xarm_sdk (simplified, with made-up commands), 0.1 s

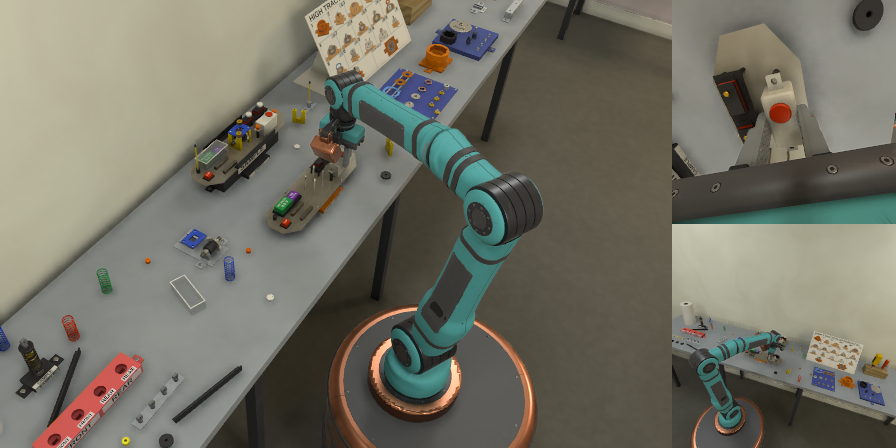R 359 -327 926, 0 0 -100, -94 35 0, 30. Camera 201 1031 2125, 8 -68 -73, -98 -17 6
arm.set_servo_cartesian([359.2, -327.3, 925.9, -180.0, 0.1, -110.2])
arm.set_gripper_position(233)

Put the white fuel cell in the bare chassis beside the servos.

arm.set_servo_cartesian([359.2, -327.5, 916.8, -180.0, 0.1, -110.2])
arm.set_gripper_position(202)
